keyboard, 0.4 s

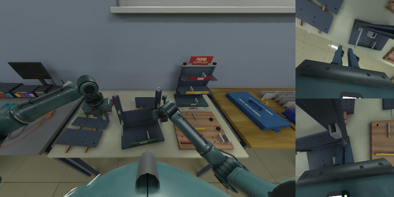R 71 508 396, -10 86 50, 98 0 20, 4. L -220 417 306, 1 100 0, 98 -1 20, 20. Base. Head 0 42. Camera 641, 0 67 74, 100 0 0

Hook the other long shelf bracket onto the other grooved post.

R> f5 x4
